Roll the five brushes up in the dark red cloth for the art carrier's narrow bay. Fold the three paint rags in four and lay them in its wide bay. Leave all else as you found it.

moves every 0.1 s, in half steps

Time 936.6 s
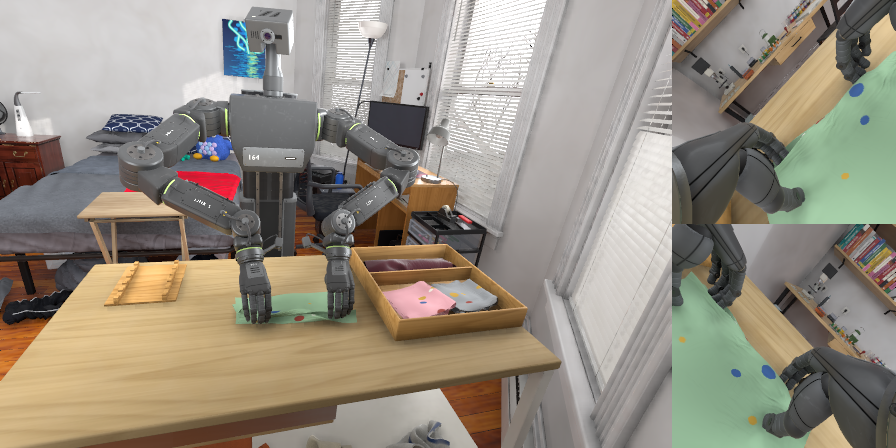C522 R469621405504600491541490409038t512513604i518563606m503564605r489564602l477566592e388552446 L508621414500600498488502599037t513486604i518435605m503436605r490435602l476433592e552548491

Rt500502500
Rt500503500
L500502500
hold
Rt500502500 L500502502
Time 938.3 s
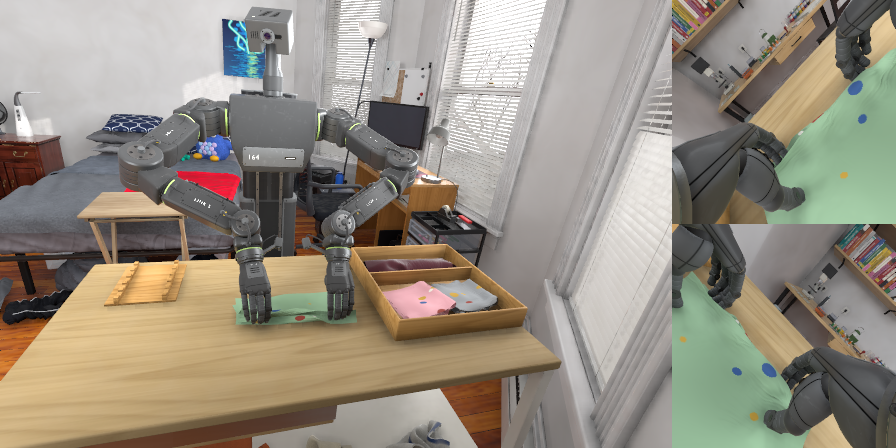C522 R468621405504600491541490409035t513516605i518563606m503564605r489564602l477566592e388552446 L508621414500600499488501599039t513486605i518433605m503434605r490433602l476431592e552549491

Rt501500500 L503504493t500519499i500487500m500486500r500486500l501490499
Rt500499500 L502504491t500522498i500489500m500488500l501492499
L502502491t500519498i500493500m500493500
L502502491t500512498l500497499
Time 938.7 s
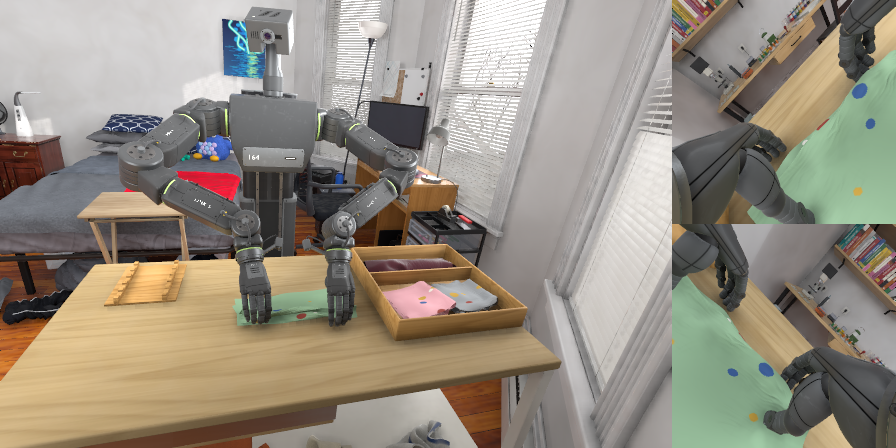C522 R469621405504600491541490409036t513515604i518563606m503564605r489564602l477566592e388552446 L508622412500600499488501599074t513508604i518421605m503421605r490421602l477421590e551549490

L503502493r500499500l500498499
L501502494t500501499
L501500496t500497500
L501502496t499495501
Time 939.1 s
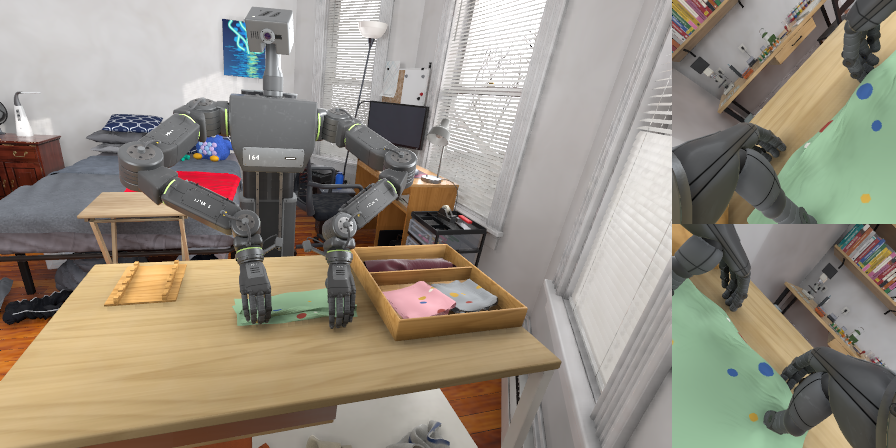C522 R469621405504600491541490409036t513515604i518563606m503564605r489564602l477566592e388552446 L509622411500600498488501599076t513510603i518420605m503421605r490420602l477420590e551549490

L501502496t499493501
Lt499493501
Lt500492501
Lt500493501
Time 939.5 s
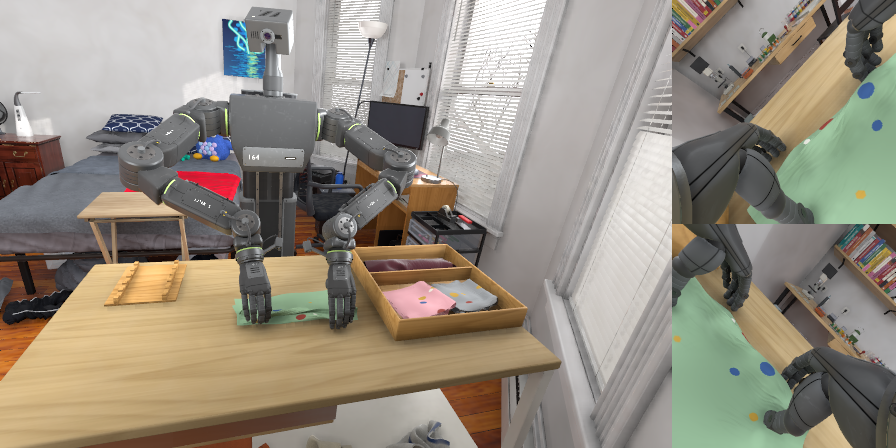C522 R468621405504600491541490409035t513516604i518563606m503564605r489564602l477566592e388552446 L509622411500600499488501599071t512504604i518420605m503420605r490420602l477420589e550549490

Lt500494501
Rt500499500 Lt500494501
hold
Lt500494501
Rt500498500 Lt500493501
Rt500492500i500506500m500505500r500506500l500505500
Rt500485500i500511500m500511500r500511500l500510499 Lt501493501
R500498502t500478499i500516500m500515500r500516500l500513498
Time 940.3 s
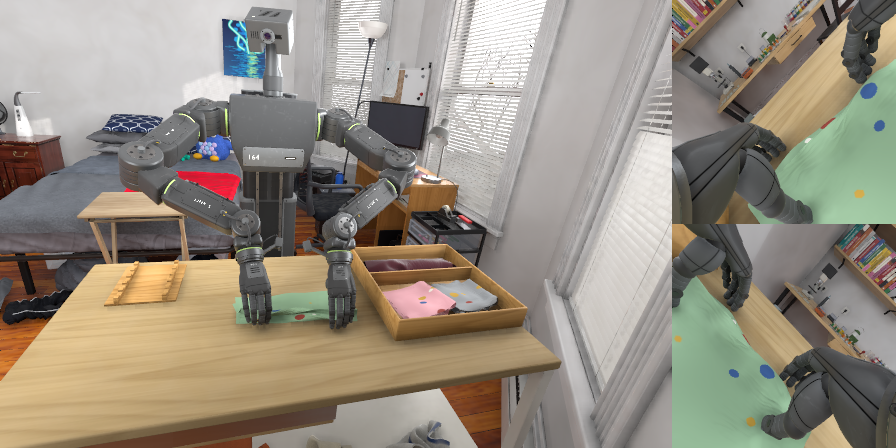C522 R469621405504600491541490409051t513508605i518571606m503571605r489572602l477574591e388552446 L509622411500600499488501599069t512502604i518420605m503420605r490420602l477420589e550549489

Rt500473496i500517500m500517500r500516500l500514496 Lt501493501
Rt500475494i500510500m500514500r500513500l500510496
R498498502500502500500i500507499l500506497
Rt500500501
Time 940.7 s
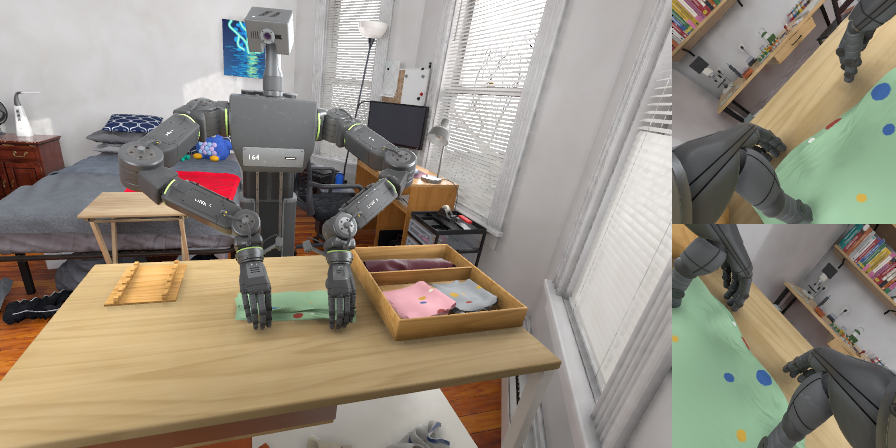C522 R468621405504600491540490409081t513481599i518586605m503587605r489587602l477586587e388552446 L509622411500600499488501599068t512501604i518420605m503420605r490420602l477420589e550549489

Rt500508503
R500498502500502500500t500509504r500501500
R500498502500504500500t500506502
R501498504
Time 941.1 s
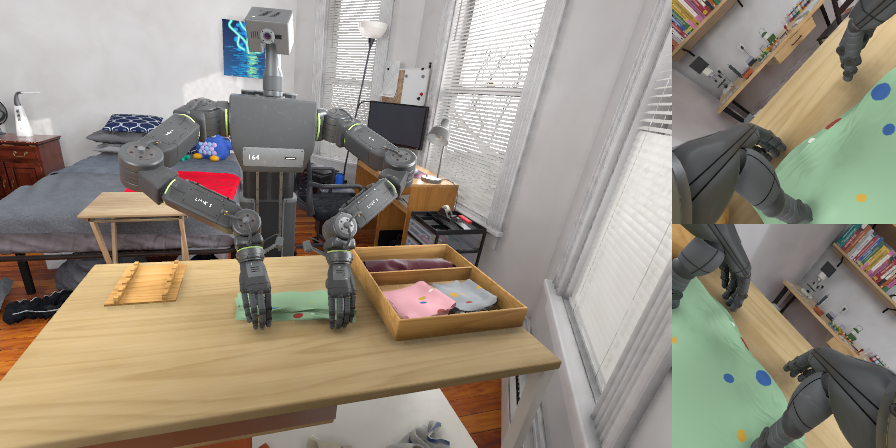C522 R468621406504600491539490408081t513490603i518587605m503588605r489588602l477587587e388552446 L509622411500600499488501599068t512501604i518420605m503420605r490420602l477420589e550549489

R499498504500504500500
R499498504500504500500
R498498502500504500500
Lt501494501
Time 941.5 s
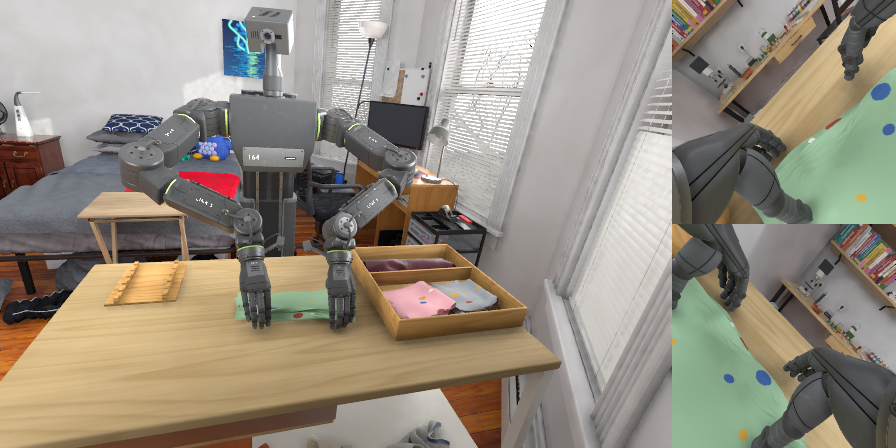C522 R468620406504600491537491408081t513491604i518587605m503588605r489588602l477587587e388553446 L509622411500600499488501599068t512501604i518420605m503420605r490420602l477420589e550549489

R500498502500502500500
R498498502500502500500
hold
hold
R500500502 Lt502494501
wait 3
R500490500500502502500t500506501i500498501m500498500r500498500l500498501 L500494500t501495500i500502500m500503500r500502500l500509502
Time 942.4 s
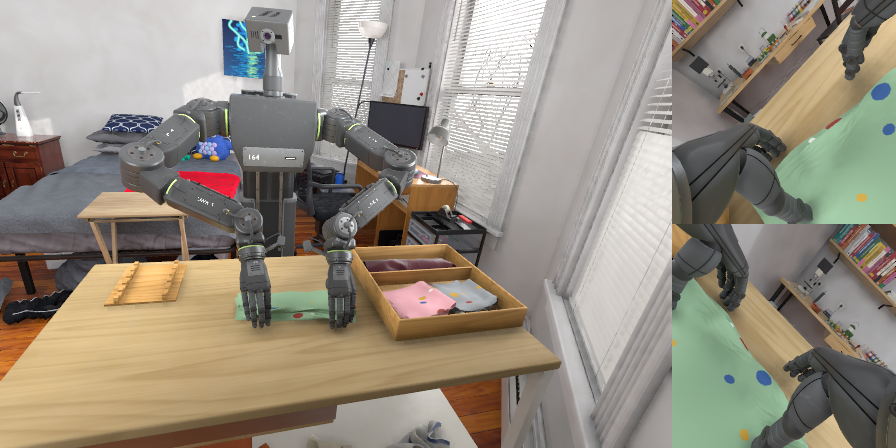C522 R468620406504600491536491407081t513491604i518587605m503588605r489588602l477587587e388553446 L509622411500600499488501599067t513501605i518420605m503420605r490420602l477420589e550549489

R500478500t500512501i500492501m500492500r500492500l500494503 L500482500498498500500t500491500i500508500m500508500r500508500l500511502
R500468502502504502500t499514501i500489501m500488500r500489500l500491504 L500470500498496498500t500489500i500512500m500512500r500511500l500510502
R497466505504504501500t499512500i500490500m500488500r500489500 L501460504t499490500i500511500m500511500r500511500l500505500
R490472512504506501500t500510500i500492499m500488500r500489500l500493502 L501464514500494498500t500495500i500502500m500501500r500505500l500501500
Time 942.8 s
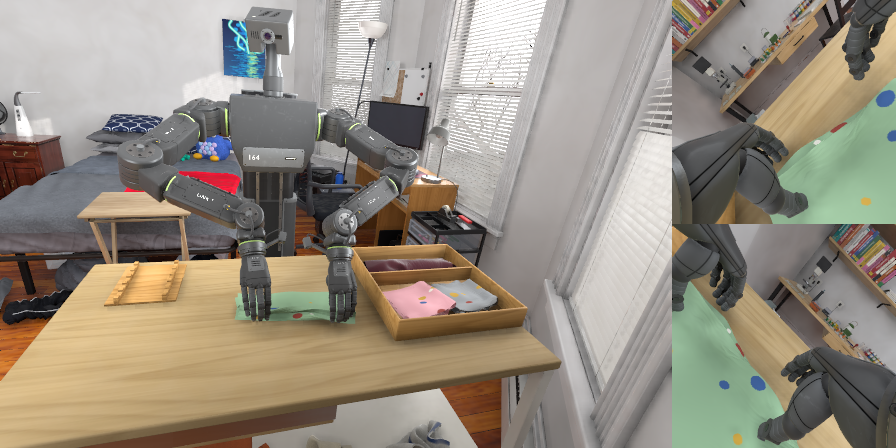C522 R468617406503600492534492406058t512505605i518576606m503576605r489577602l477578590e388551446 L509618410500600498487502599046t513490605i518431605m503432605r490431602l477431592e551548490

R483480519504506501500t500505500i500492499m500489500r500489500l500491501 L503474526500492500500t501481497i500508499m500504499r500505500l500503500
R471486530505508503500t500505500i500492500m500495500r500496500e482486499 L504484544500490500500t500498500i500502500m500502500r500502500l500501500
R463492540505510503500i500495500m500496500r500495500l500494500 L506490556500488500500t501490498i500508499m500506499
R460494546505510503500t500503500i500499500m500499500 L505494562500488500500t499507500i500499500m500501500
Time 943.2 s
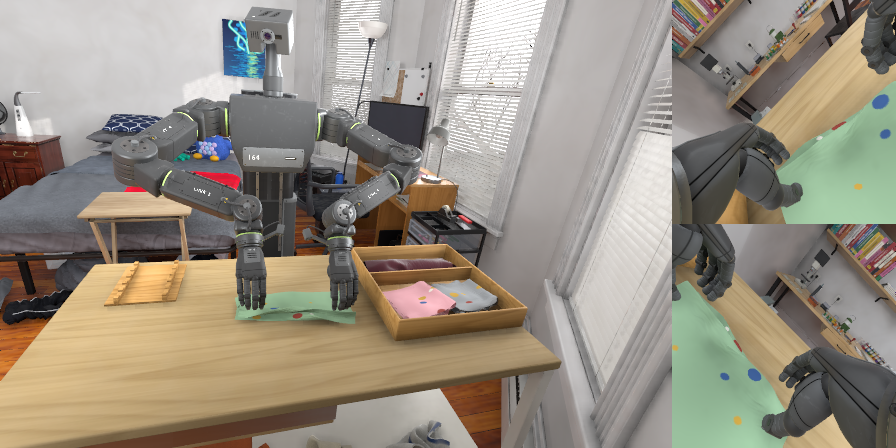C522 R465614410501600495531495405042t512512605i518567606m503567606r489569602l477569591e384549446 L510615416500600498482502598032t513481604i518437605m503435605r490434602l477433592e555546493

R464498545504508501500t501514498i500494499m500495499 L505496558500490500500t500506500
R470502536504506501500t500501500i500499500m500499500 L504500544500492500500e518498519
R476508527 L504506532t500503501
R484516521504502501500 L502514522500496500500
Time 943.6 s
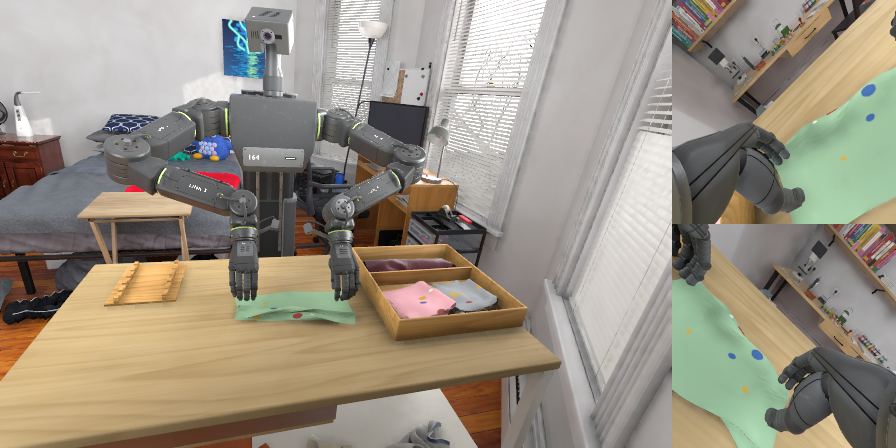C522 R459614416500600497527497404035t513517605i518565605m503565605r489566602l477567591e380549447 L510615424500600498477502597038t513486604i518435605m503435605r490434602l477433592e558546497

R485524519t500497500 L502520520500496500500
R487528519 L501524518500496500500
R489528516502502500500 L501524516
R492524514 L500520512
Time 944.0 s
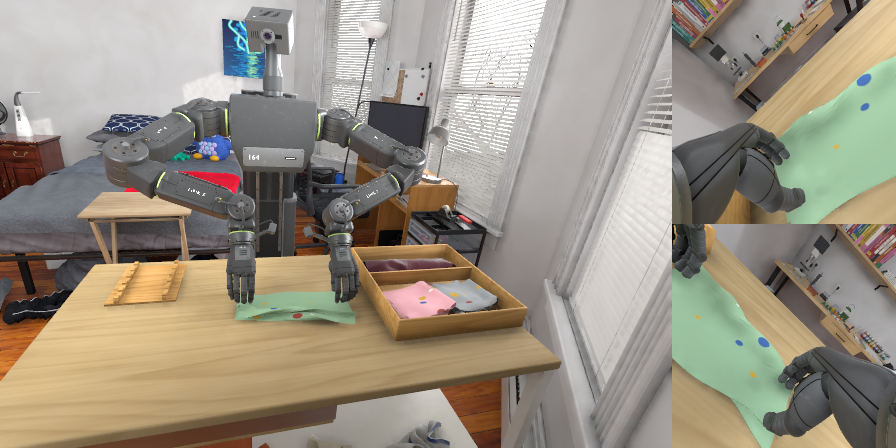C522 R457618419500600498526499404039t512514605i518565605m503565605r489566602l477567591e378551448 L511618427500600498475502597038t513486605i518435605m503435605r490434602l477433592e559549498

R495518507500502500500 L499516508500498500500
hold
R498504502
hold
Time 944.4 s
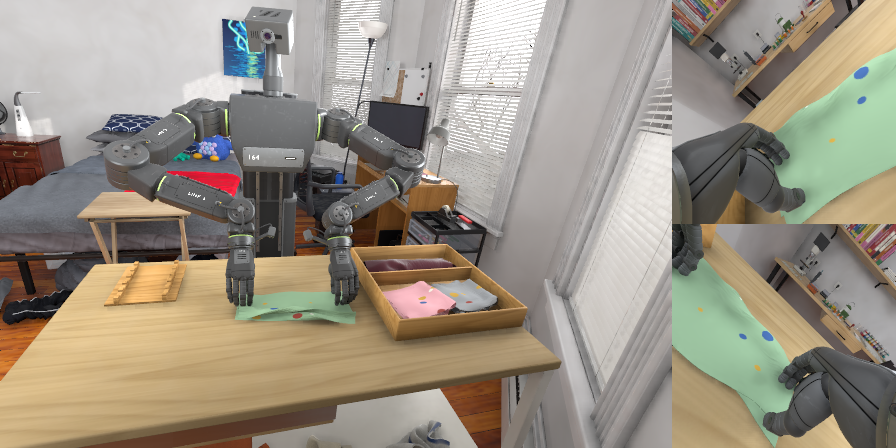C522 R456621420500600499525499403039t512514605i518565605m503565605r489566602l477567591e378553449 L511621427500600498474502597038t513486605i518435605m503435605r490434602l477433592e558550498

hold
R500500502 L500500500
R500502502 L501502496
R500504502 L502504491
R498506502 L502504489
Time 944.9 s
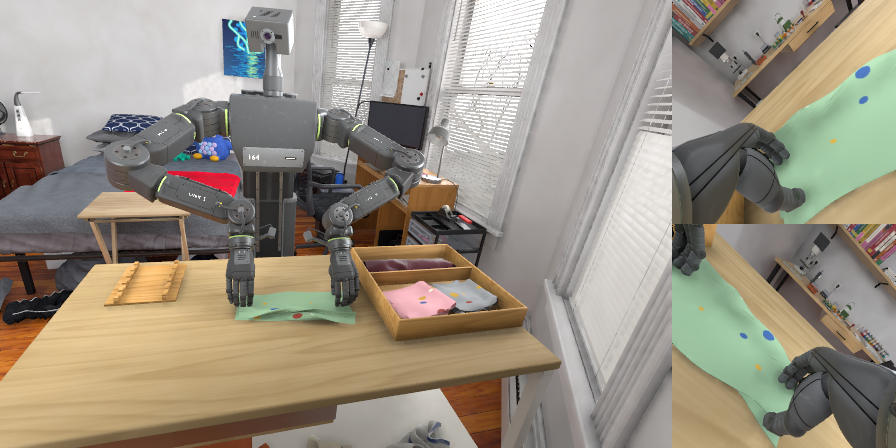C522 R457621420500600499525499403039t512514605i518565605m503565605r489566602l477567591e378553449 L511621426500600498474502597038t513486605i518435605m503435605r490434602l477433592e558550498

R498506502 L502504491
R498506502 L499504496
R498506502 L500504500
hold
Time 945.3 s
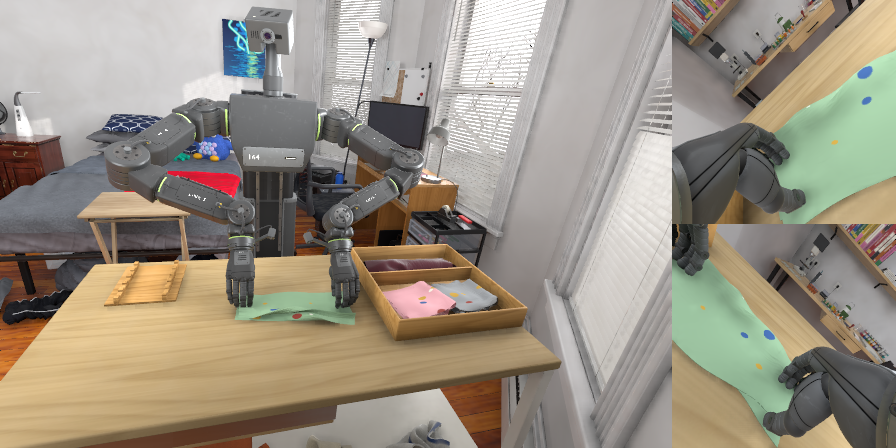C522 R456622420500600498525498403039t512514604i518565605m503565605r489566602l477567591e378553449 L511621426500600498474502597039t512487605i518435605m503435605r490434602l477433592e557550497

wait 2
L500506500
Lt500498499
Rt500499500 L500504502
hold
Ri500499500 Lt501497500
R498506502
Lm500500501
hold
L500504500t501497501
hold
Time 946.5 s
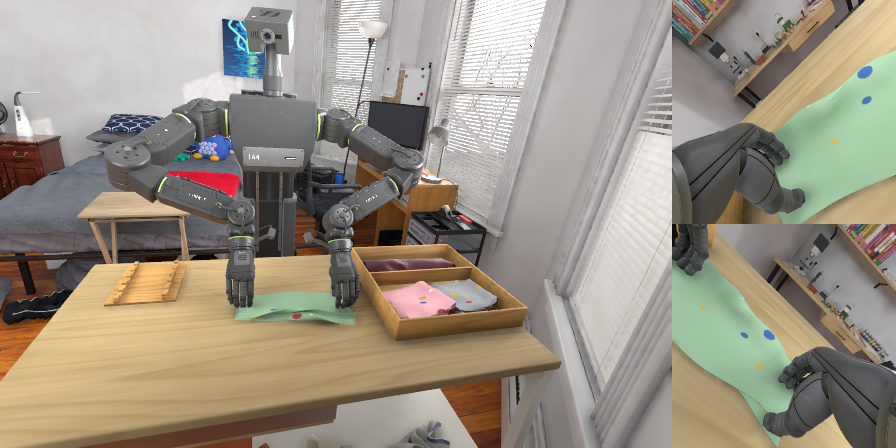C522 R457622420500600498525498403039t512514604i518565605m503565605r489566602l477567591e378553449 L511621426500600498474502597038t512487604i518435605m504435605r490434602l477433592e557550497

hold
hold
Rt500502500i500497500m500497500r500497500l500496500 Lt501495500i500502500m500503500r500503500l500503500
Rt500508500i500491500m500492500r500491500l500490500 Lt500491500i500508501m500509500r500509500l500509500
Rt500512500i500488500m500488500r500487500l500487500 L500504502t500487500i500511501m500513500r500512500l500513500
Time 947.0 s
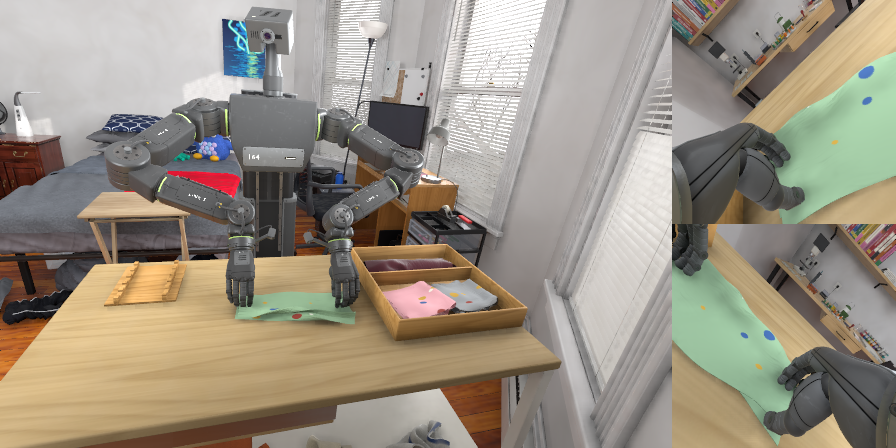C522 R457622420500600498525498403031t512517605i518561606m503561605r489560603l477561591e378553449 L511621426500600498474502597031t512484605i518440606m504440606r490440603l477439592e557550497

Rt500512500i500487500m500488500r500488500l500489500 Lt500487500i500512500m500512500r500512500l500512500
Rt500511500i500493500m500495500r500494499l500495500 Lt501489498i500506499m500503499r500507500l500506500
R498506502t500505500i500497499m500495500r500496499l500497500 L500504500t503473490i499514495m500508497r500507500l500506500
Rt500503500i500496499m500499500r500498500l500498500 Lt505462480i499521491m500511495r500506500l500505500
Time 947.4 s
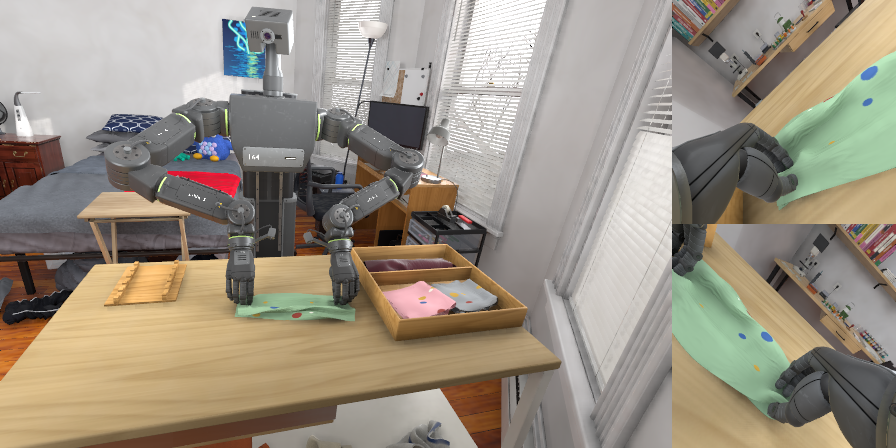C522 R457622420500600498525498403016t512525605i518555606m503552605r489551602l477553591e378553449 L511622426500600498474502597001t513465602i517452604m503450604r490451603l476449592e557550497

R498506502t502515495i500487497m500495499r500494500l500494500 Lt504469483i499518492
Rt503528488i499481494m500492497 L500502502t503477487i500515494
R498504502t504530485i499481493m500491497l500496500 L502504502t503480489i501514494m501507497
Rt502519491i499488495m500495498r500497500l500497500 Lt503483491i502513495m501506498r500502499l500502500
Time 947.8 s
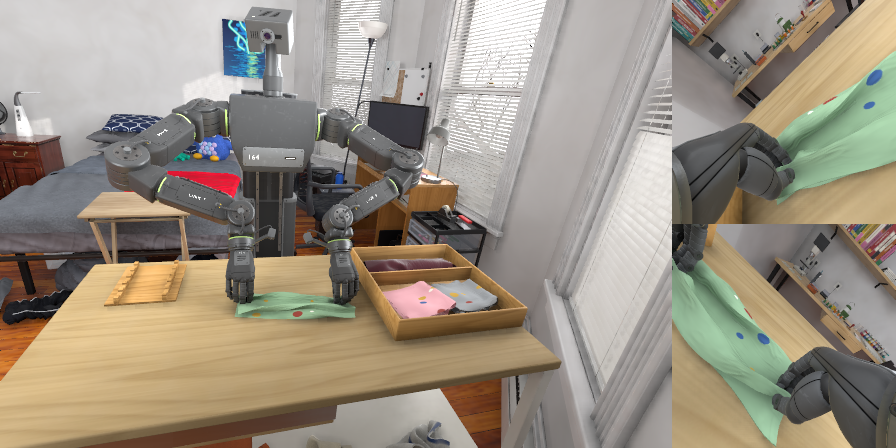C522 R456622420500600498525498403000t514535602i519547605m503547604r489545602l477547592e378554449 L511622425500600498474502597000t514463601i517451604m503451604r489454603l477452592e557551497

R498504502t501514494i499490496 Lt502487494i500511496m500505498
Rt501509496i498492497m501498499r500498500l500498500 L500504502t501490496i499509497m500504499
Rt500505498i499494498m501499500 Lt500493498i499508498
R498506500t500502500i500495499 Lt500496499i499506499m500503500
Rt500500501i500496499m500500501 Lt500497500i500505499m500502500r500501500
Rt500499501i500498500 Lt500499500i500504499r500502500l500501500
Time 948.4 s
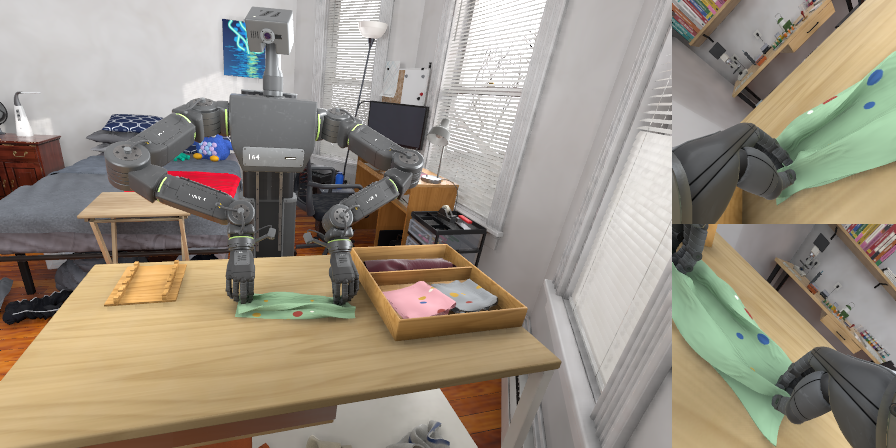C522 R457622420500600498525498403001t513533603i518546605m504547604r489543602l477545592e378554449 L511622425500600498474502597001t514465603i517452605m503452605r489455602l476454592e557551497

Rr500499500l500499500 Lt499500500i500503499
R498506502t500499500 L500506502t499501501m500501500
Rr500498500l500498500 Lt499502501i500502500
L500504502t499502501
Ll500501500
Rt500499501 Lr500501500
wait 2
Lt499502500
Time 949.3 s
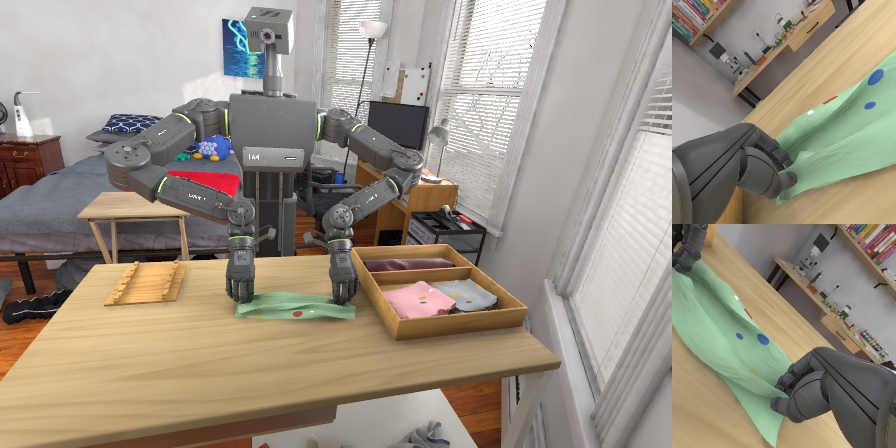C522 R457622420500600498525498403002t513531604i518545605m504546604r489541602l477543592e378554449 L511622425500600498474502597002t513468603i517452606m503452605r489458602l476456592e557551497

hold
hold
R498504502 L501504504
Lt500501501
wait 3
Rt500503499i500498500m500500501 L500502502t500498500i500502499m500501500
Rt502516494i499491497m500496499 Lt501486494i500509496m500505498
R498502502t504529485i498484493m500493497 Lt503473486i499516492m501509496
Rt506537476i498478488m500490494r500499500l500499500 L500502502t505465477i498521489m501511494
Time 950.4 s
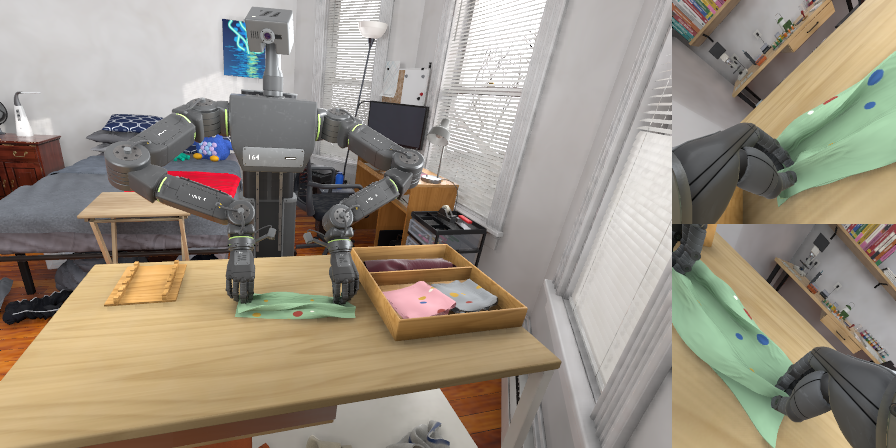C522 R457622420500600498525498403000t513533604i519545605m503545605r489541602l477543592e378554449 L511622425500600498474502597000t513466603i518453605m503453605r489458602l476456592e557551497

Rm501490495
hold
Ri497478488r500499500l500499500 Li498521489m500511494r500501500l501501500
Ri497477488m500491496
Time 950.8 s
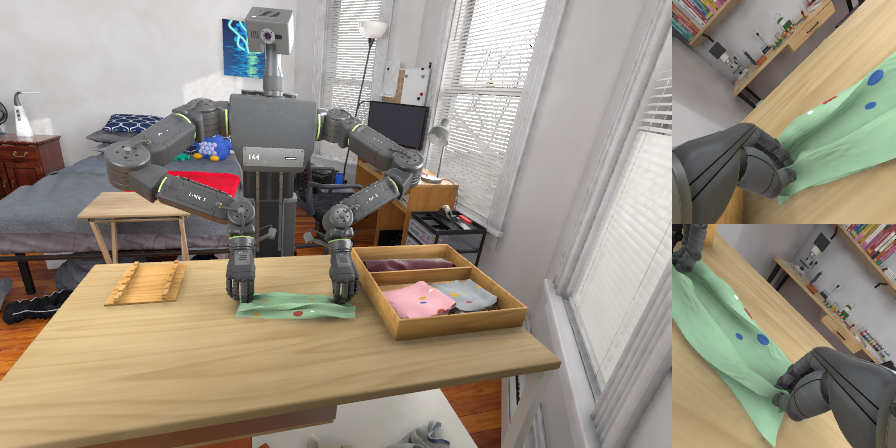C522 R457622420500600498525498403000t513536603i518545605m505544604r489540602l477542592e378553449 L511621426500600498474502597000t514465603i518453605m505453605r489458602l476456592e557551497

Lt505467478i498522489m499512494
R498504502
Rt506535477m500490496r500499500l500499500 Lr500501500
Lt505466478l500501500
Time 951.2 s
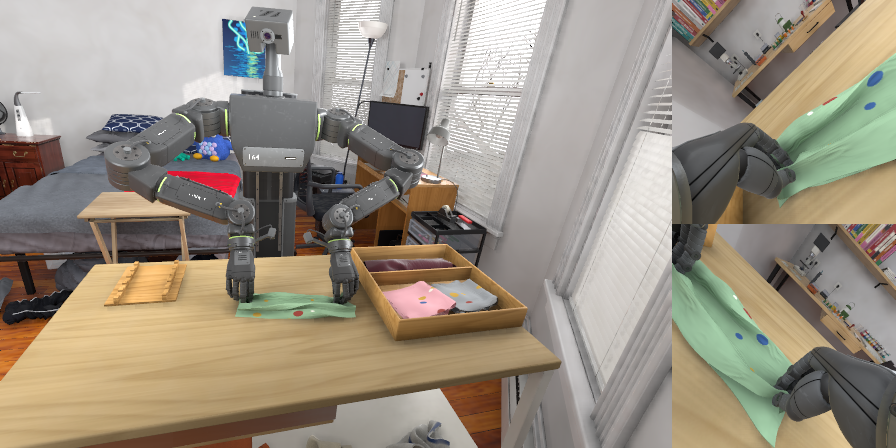C522 R457622420500600498525498403000t513535603i519544606m503543604r489539602l477541592e378553449 L511621425500600498474502597000t513464603i517453605m501455604r489459602l477457592e557550497

Ri497476488
R498500500t506535476i497475487 L500500502i499524488r500501500
R498496500 L500494502l500501500
R500490498t506536476 L502488500
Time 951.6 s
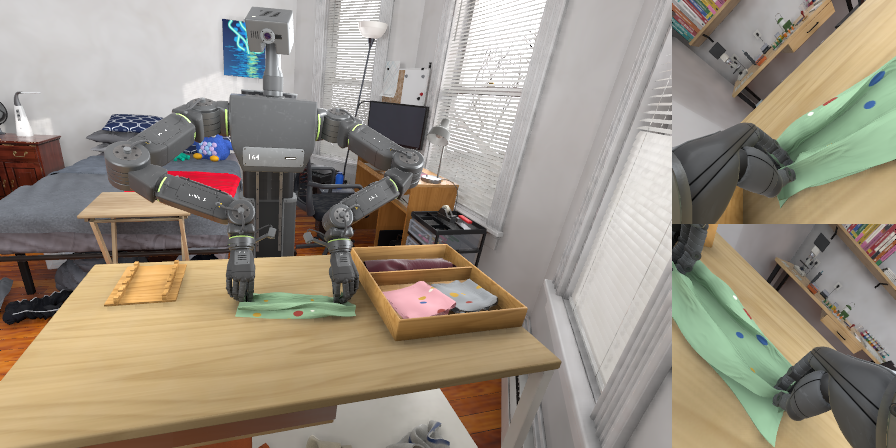C522 R457621420500600498525498403000t512536603i518545606m502542604r489539602l477540592e378553449 L511621425500600498474502597000t513464603i517452606m501455604r489459602l477458592e557550497

R499480496 L502478500t505466477
R501472496m503491495 L500472500
R499468496i497474486 L500468500
R500472498 L500470500
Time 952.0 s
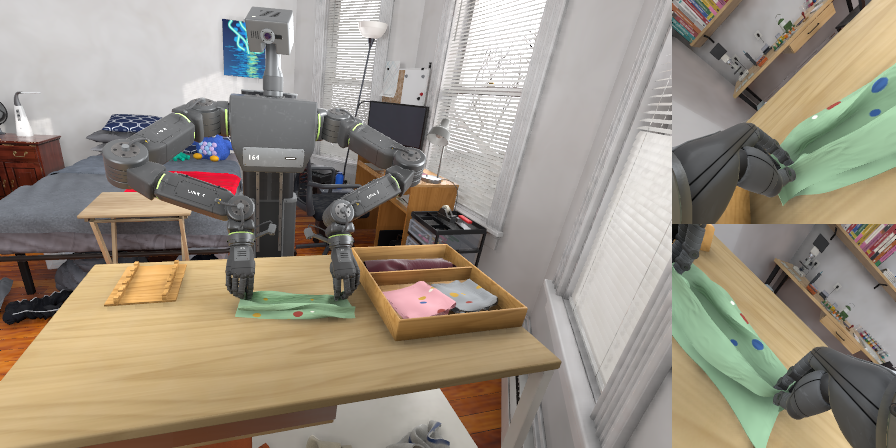C522 R457618419500600499525499403000t512537603i518545606m501542604r489539602l477540592e378552448 L511617425500600498474502597000t514464603i517452606m501455604r489460602l477459592e558549498

R500476498 L500476500502500500500
L498484500
R500490500 L498490502
hold
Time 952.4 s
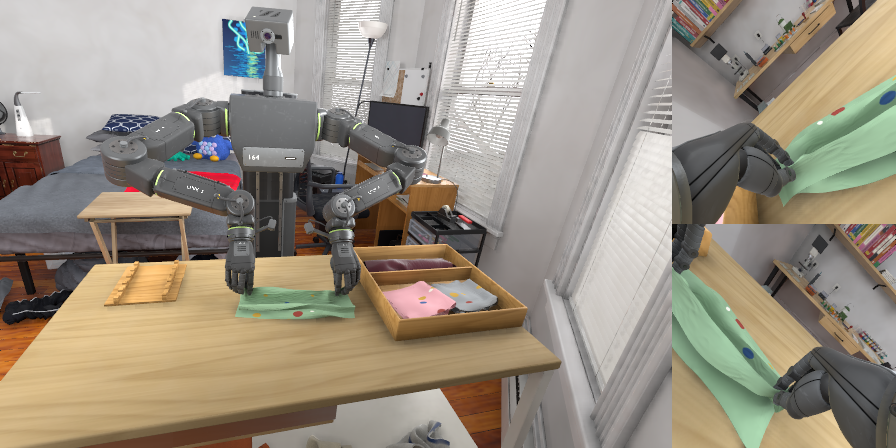C522 R457615419500600499525499403000t512537603i518545606m502542604r489539602l477540592e377550448 L511614425500600499474501597000t514464603i517452606m501455604r489460602l477459592e559547497

hold
hold
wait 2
R501488494 L501492494498502500500
R502472487498502500500 L502484487
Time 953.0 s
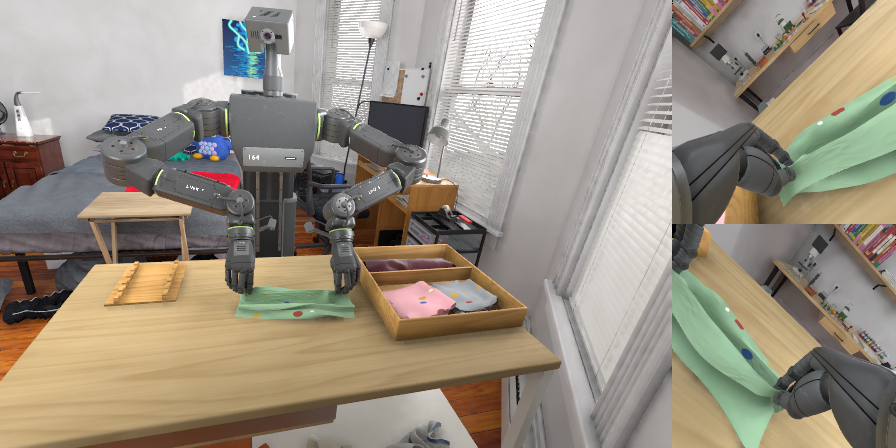C522 R457615418500600499525499403000t512537603i518545606m502542604r489539602l477540592e377550448 L511614425500600499474501597000t514464603i517452606m501455604r489460602l477459592e559547498

R503450475498506502500 L503472475498506498500
R506436466497508505500e517462485 L502464467498508498500
R507428462497510507500e527440479 L503458461498510498500
R509426462495510507500e532422476 L503460461498510500500
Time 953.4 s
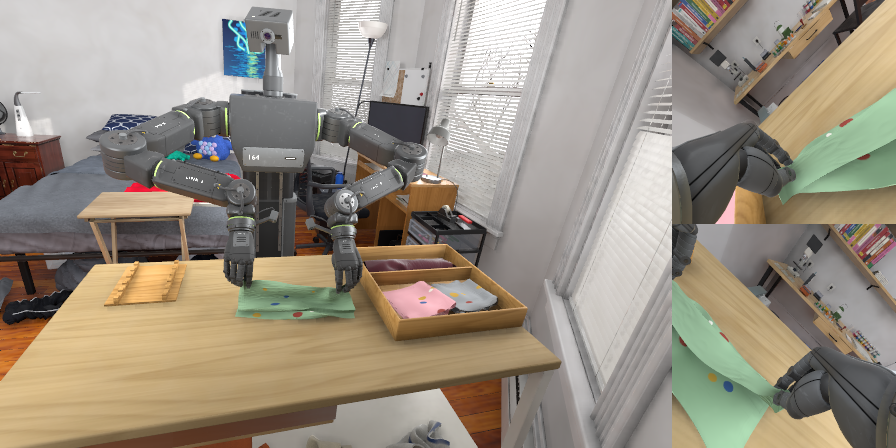C522 R458606413498600497522498402000t512537603i518545606m502542604r489539602l477540592e379545446 L512609420501600498478502598000t514464603i517452606m501455604r489460602l477459592e558544496

R508432466494510509500e537420479 L503466463496510503500e493476485
R509438470494510509500e539426482 L504472467494510503500e497486493
R509444474494510511500e542432486 L505476471493510505500e500490498
R508450476494510511500e543438490 L503480475493510507500e500494498
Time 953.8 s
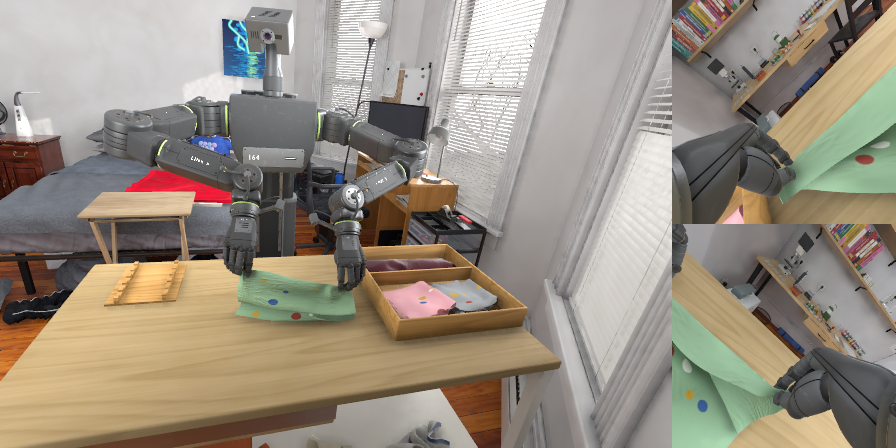C522 R459595408493600494517496401000t513537603i518545606m502542604r489539602l477540592e385532443 L512604414499600496484504599000t514464603i517452606m501455604r489460602l477459592e558541495

R507460482494510511500e537450493 L504486479494508509500
R506470487496508509500e532460496 L501490486495506507500
R503482493e522476498 L501494492497504505500
hold
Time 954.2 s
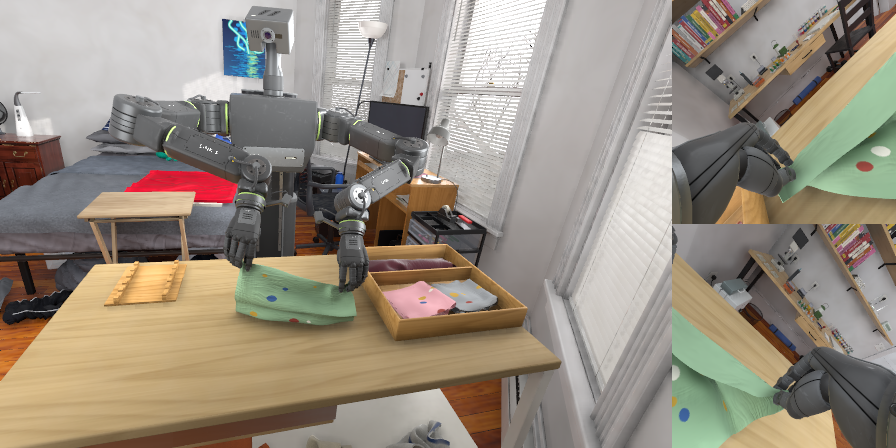C522 R460590405487599492512494401000t513537603i518546606m502542604r489539602l477540592e390525442 L513603410495600493488506599000t514463603i517452606m501455604r489460602l477459592e558541495

hold
hold
hold
hold
R499500496 L498498500
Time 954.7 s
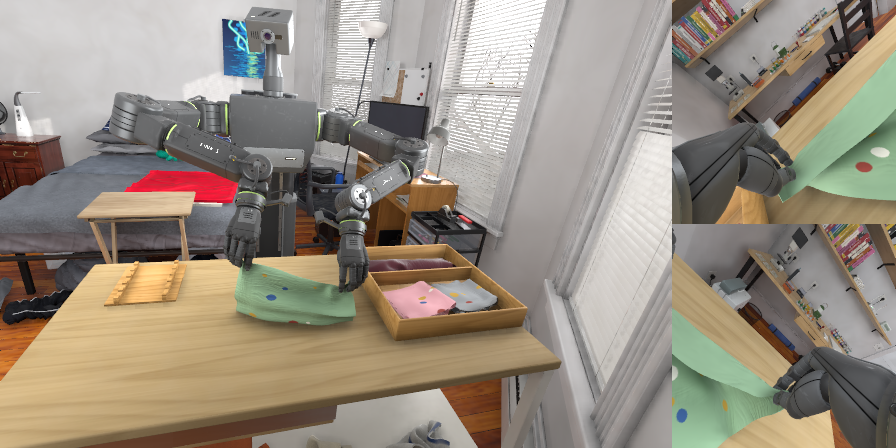C522 R460589404487599492512494401000t513537603i518546606m502542604r489539602l477540592e391524442 L513602410494600493488506599000t514463603i517452606m501455604r489460602l477459592e558541495

R498500488500498500500e506490501 L496498499500498500500
R495502474500494500500e508480501 L491500496500496500500
R493502463502492500500 L486500492
R493502452502490500500 L484498491498494500500
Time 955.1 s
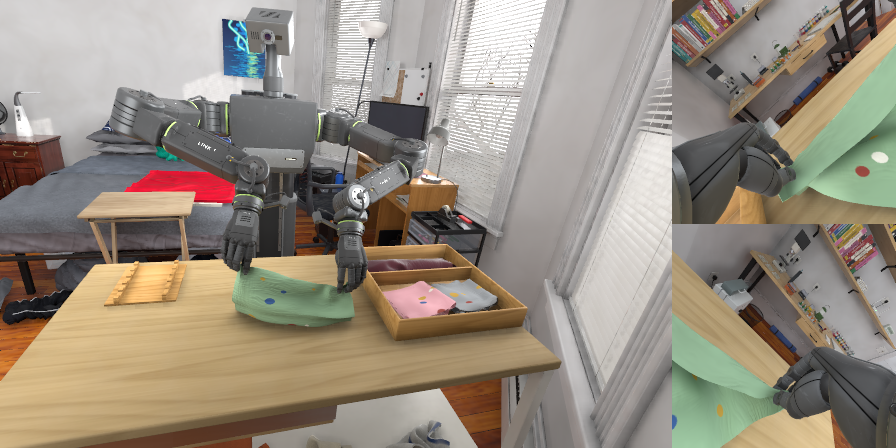C522 R460590400487599493515495401000t513537603i518546606m502542604r489539602l477540592e391522442 L512602409494600493486506599000t514463603i517452606m501455604r489460602l477459592e557541494

R492504449502490500500 L482500489498494500500
R492504449502490500500 L484500489500492500500
R493504452502492500500 L484500491500494500500
R493502463502494500500 L489500494500494500500
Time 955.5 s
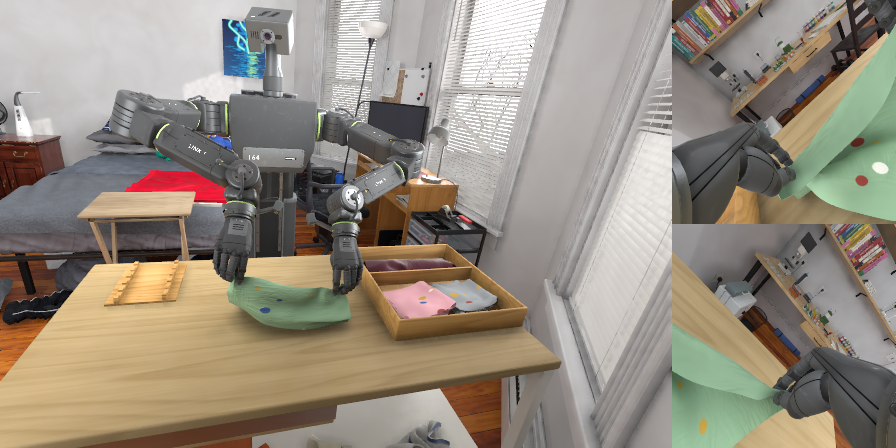C522 R459591391487599494520497402000t513537603i518546606m502542604r489539602l477540592e391523442 L509603407494600493482506598000t514463603i517452606m501455604r489460602l477459592e555542491

R495500472500494500500 L491500496
R497498484500496500500
hold
L498498502
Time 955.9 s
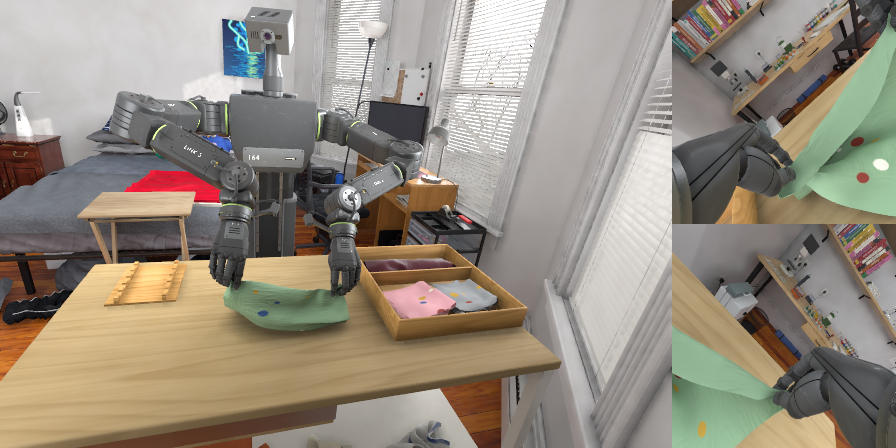C522 R458591388487599494523497403000t513538603i518546606m502542604r489539602l477540592e392524442 L508603406495600492481507598000t514463603i517452606m501455604r489460602l477459592e554542490

L498498502
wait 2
R500500502
R503504504500498500500 L501502508
R509510502500496498500 L503506514498498498500
R516516501501492496500 L507512525498496498500
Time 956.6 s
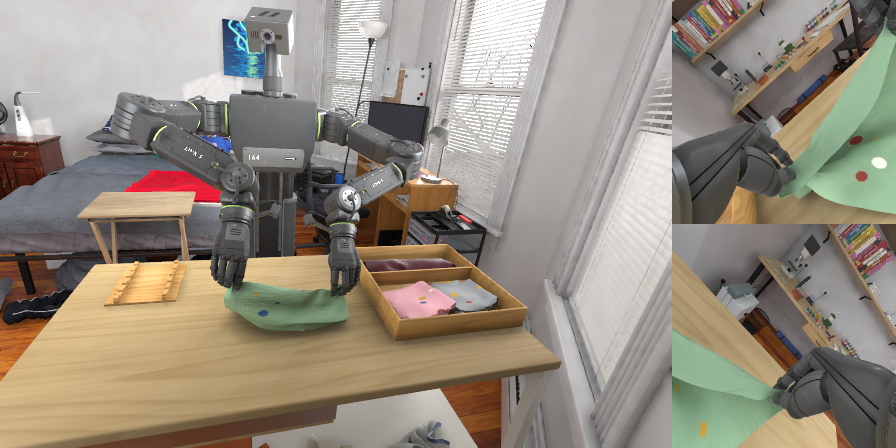C522 R459592388488599494524497403000t513538603i518546606m502542604r489539602l477540592e392524442 L509604407495600492481507598000t514463603i517452606m501455604r489460602l477459592e554543491

R522522500501490496500 L510514533495496497500
R527526501501488496500 L511518539495494497500
R527526505499488496500 L512522541
R525524512497490496500 L510524541497494496500
